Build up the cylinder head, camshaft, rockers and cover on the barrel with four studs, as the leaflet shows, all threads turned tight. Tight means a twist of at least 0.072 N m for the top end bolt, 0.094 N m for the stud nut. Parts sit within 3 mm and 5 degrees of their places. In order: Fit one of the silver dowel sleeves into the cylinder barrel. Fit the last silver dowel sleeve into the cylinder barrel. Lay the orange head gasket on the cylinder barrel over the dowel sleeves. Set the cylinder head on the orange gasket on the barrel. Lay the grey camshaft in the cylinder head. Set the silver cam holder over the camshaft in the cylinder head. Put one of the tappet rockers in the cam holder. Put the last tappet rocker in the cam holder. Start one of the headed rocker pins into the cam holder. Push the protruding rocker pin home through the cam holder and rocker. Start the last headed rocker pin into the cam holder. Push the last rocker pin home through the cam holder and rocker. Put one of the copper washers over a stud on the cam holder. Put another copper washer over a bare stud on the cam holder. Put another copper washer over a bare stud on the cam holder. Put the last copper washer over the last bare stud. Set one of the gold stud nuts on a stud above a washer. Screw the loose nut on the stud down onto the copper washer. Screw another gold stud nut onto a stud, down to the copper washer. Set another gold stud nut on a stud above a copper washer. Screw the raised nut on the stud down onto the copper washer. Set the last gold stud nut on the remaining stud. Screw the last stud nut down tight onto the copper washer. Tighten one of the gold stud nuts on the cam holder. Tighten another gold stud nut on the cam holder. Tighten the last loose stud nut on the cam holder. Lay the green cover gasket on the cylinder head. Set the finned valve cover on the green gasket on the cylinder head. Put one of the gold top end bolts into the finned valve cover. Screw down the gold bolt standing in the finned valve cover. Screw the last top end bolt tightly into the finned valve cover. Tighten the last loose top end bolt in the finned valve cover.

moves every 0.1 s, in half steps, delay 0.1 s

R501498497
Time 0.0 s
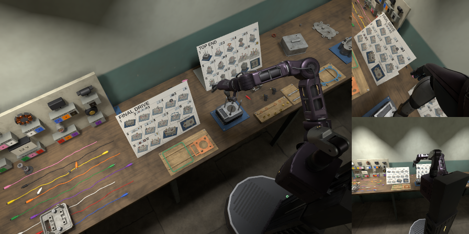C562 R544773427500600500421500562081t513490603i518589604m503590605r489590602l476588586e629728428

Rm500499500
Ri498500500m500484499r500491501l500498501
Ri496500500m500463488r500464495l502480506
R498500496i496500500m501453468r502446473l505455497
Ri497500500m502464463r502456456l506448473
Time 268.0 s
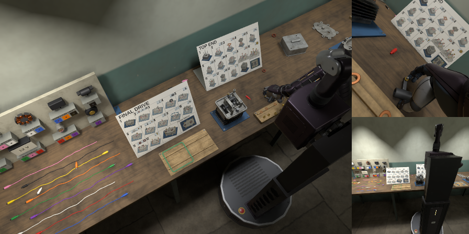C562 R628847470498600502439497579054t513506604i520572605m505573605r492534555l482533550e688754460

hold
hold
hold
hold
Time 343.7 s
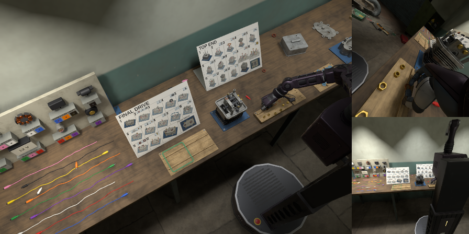C562 R619844446500600500409500459004t515526590i516549591m506537555r492534549l482534545e693764446

R482442500t500503499i500498499r500501499l500501499
R473420500m500500501r500501500l500501500
R467408501m500500502r500501501l500500501
R464404500
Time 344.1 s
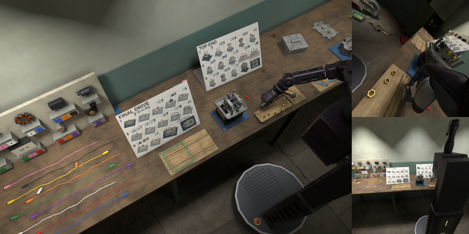C562 R616832447500600500409500459005t515526590i515549591m506537555r492535549l482535544e694758449

R464406500e489456522
R461408502498500501500e481456521
R449414501
R436426501
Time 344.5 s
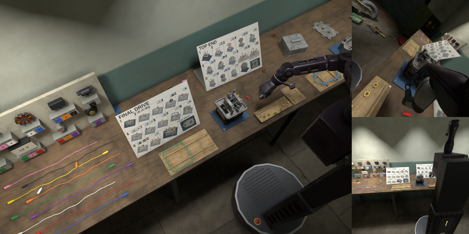C562 R608812448499600500409499459004t515526590i515549591m506537556r492535550l482534545e691749453

R423444503
R411462505499500503500
R404482506
R400496506
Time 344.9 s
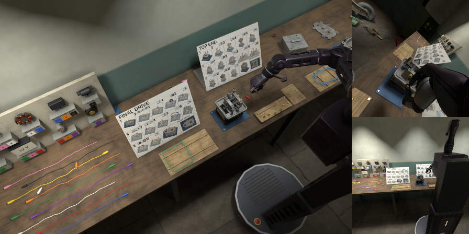C562 R592799449499600499409499459004t515526590i515549591m506537556r492535550l482534545e677745456

R402512505499500503500
R408530504t500504499i501497499r500500501e407518476
R437528503i501496499
Rt500505498i501496498m500500499r499500500
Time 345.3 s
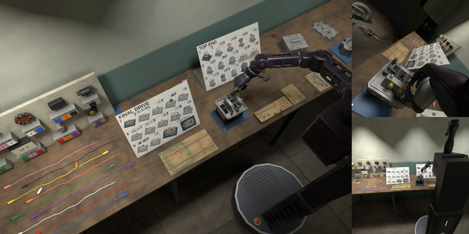C562 R571801450498600498409497458004t515526590i515549591m506537556r492535550l482534545e656748453

Ri500495498r500500499l500500499
R504500498m500500498r500501498
hold
R497506499504500498500t500504498i501496498
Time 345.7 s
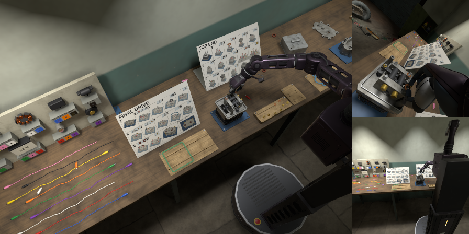C562 R568803451497600498409497458004t514526591i515549592m506537555r492535550l482534545e653748451

R496510502509500495500t500503499m500500501
R499508503r500499501l501500501
R500504500504500500500m500500502
Rr500499502
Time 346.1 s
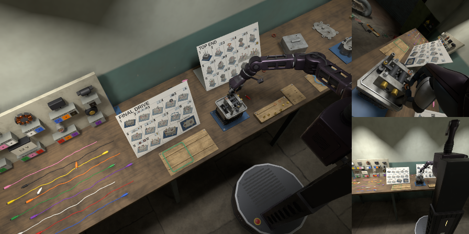C562 R568805452499600502409500458004t514526591i515549592m506537555r492536549l482534544e652748451

hold
hold
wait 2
R500498496
hold
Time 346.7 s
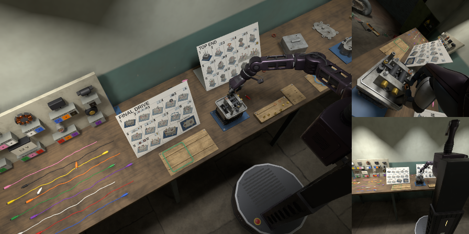C562 R568805452499600503409500459004t514526591i516548592m506537556r492535551l482534545e652748451

R498500496
R498500496
hold
hold
R501504497499500498500
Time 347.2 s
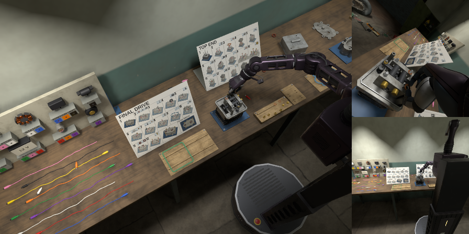C562 R567805452499600503409500458004t514526591i516548592m506537556r492535551l482534545e652748451

R500510496
R498510496501500497500
hold
hold
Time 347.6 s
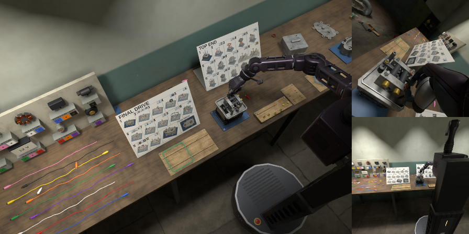C562 R567807451500600503409501458004t514526591i516548592m506537556r492535551l482534545e651749451

hold
hold
Rt500503499i500498499
Rt500501500i500499500
Rt500498500i500502500
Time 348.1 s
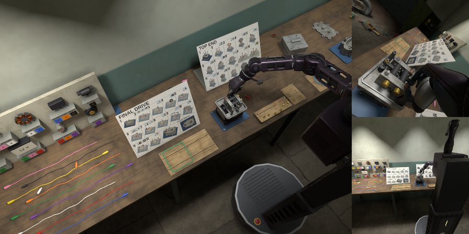C562 R568807452501600503409502459004t514526591i515548592m506537556r492535551l482534545e651749451

Rt500496500i500504500
Rt500495500i500507500
Rt500498500i499505500m500500503r500500502l500500501
Ri499503500m500499504r500499503l500500502
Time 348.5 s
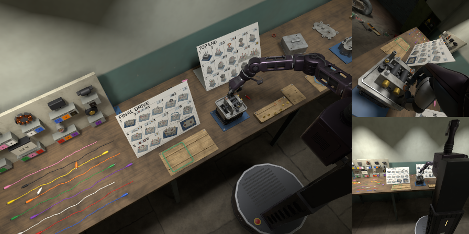C562 R568807452501600503409502459011t514522591i515553592m506537557r492535551l482534545e651749451

Rm500500504l500500502
Rm500500503r500499502l500500502
Rr500500502
R500492496l500500501
R500472496l500500501
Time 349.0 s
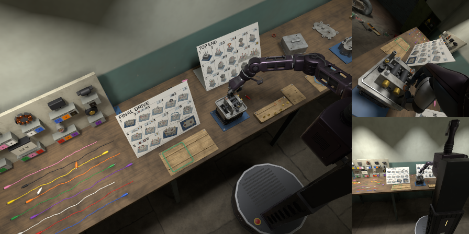C562 R568807452501600503409502459011t514523591i514555592m506537561r492534554l482534548e651749451

R513460498500502500500
R554476500498504501500l500499502
R590502501498504501500l500499501e591494523
R604530501497506499500
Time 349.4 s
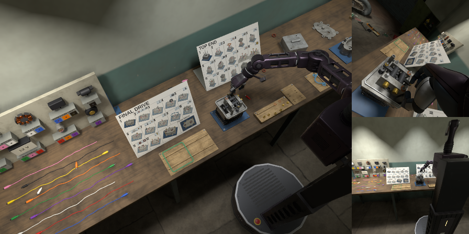C562 R572801452500600503408501460011t514523591i514555592m506537562r492534555l482534549e658746453

R602550502497506499500
R598558502499504498500
R597560500499504498500
R598562499500506500500
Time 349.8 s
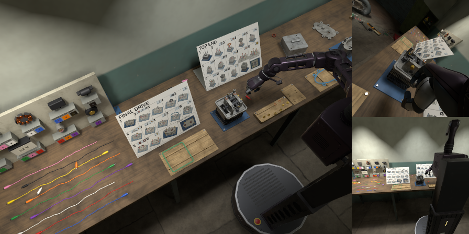C562 R595810453500600502407501464011t514523591i514555592m506537562r492534555l482533550e679749455

R598562499500506500500e582512480
R598562502497506499500
R596560503497506499500
R598560502500506500500
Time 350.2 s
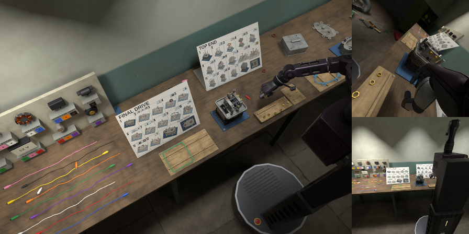C562 R617824453500600501405500468011t514523591i514555592m506537562r492534555l482533550e696753450

R586552501500504500500
R547530499
R511508499
R497500499
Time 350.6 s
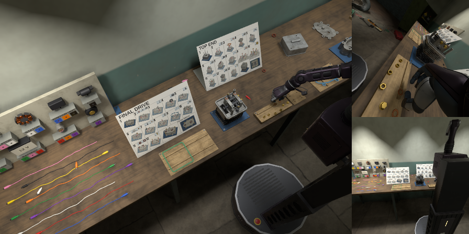C562 R634835453500600500404500471011t514523591i514555592m506537562r492534555l482533550e708755445

hold
hold
R499520498501500497500
R499540498
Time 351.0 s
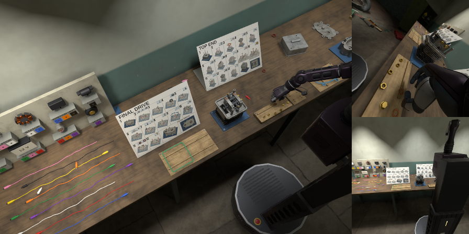C562 R634835454500600500404500471011t514523591i514555592m506537562r492534555l482533550e708755445

R499538498501502497500
R497524499
R499518498
R499514498
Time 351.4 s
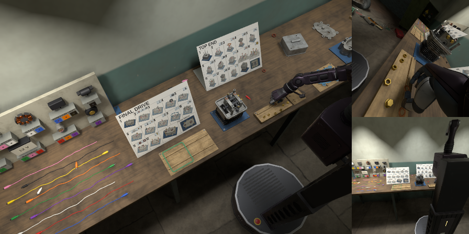C562 R634842454502600500404502472011t514523591i514555592m506537562r492534555l482533550e705759444

hold
Rt500501499
hold
Ri500501500
Rt500505500i500496500
hold
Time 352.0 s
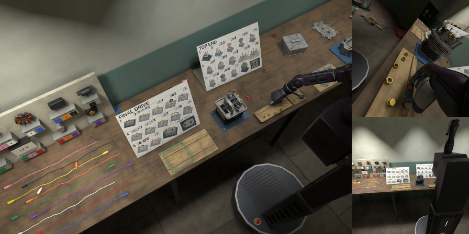C562 R634844454502600500404502472010t514524590i515555591m506537562r492534555l482533550e704761444

R498500496
Ri500496500
Ri500496501
R499500498t500499499i500499499
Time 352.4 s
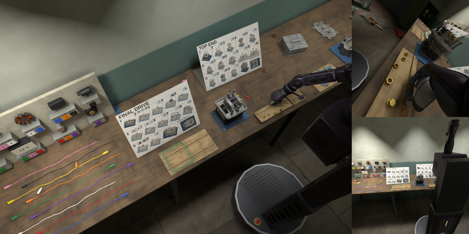C562 R633844454502600500404502472004t514527591i515551591m506537562r492534555l482533550e704761444

Rt501502498i501497498m500500498r500500498l500500498
Rm500500497l501500498
Rt501505498i501496499r500500497
Rm500500497l501500498
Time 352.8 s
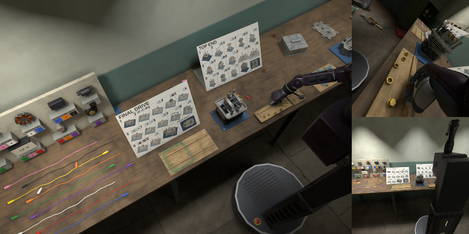C562 R634844454502600500404502472005t514527590i516550591m506537560r492534553l482533548e704761444

Ri500496499r500500498
Rm500500497r500500498l500500498
Rr500500498l500500498
hold
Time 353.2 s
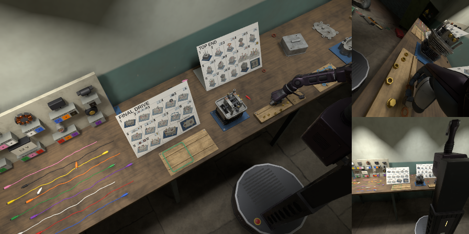C562 R634844454502600500404502472004t514527590i515550591m506537556r492534551l483533546e704761444

R497498499m500500498r499501498l500501499
R492480497e500484509
R484456495
R470430490
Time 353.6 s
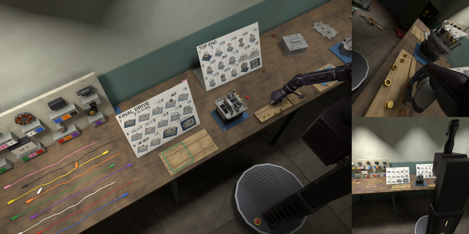C562 R633841453502600500404502472004t514527590i515550592m506537554r491534549l482534545e704759444

R459412485r500501499l500501499
R453404483500498500500
R451402483
R448404482498500501500
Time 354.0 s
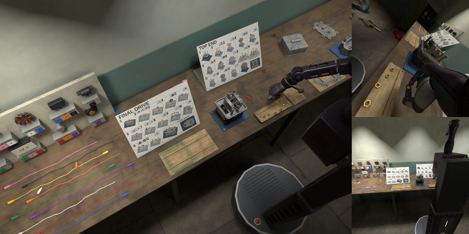C562 R624822451502600501404502471004t514527590i515550592m506537554r491535548l482535544e704751448

R443408482e472466521
R433420478e454472524
R421434473e440478524
R408454470499498503500
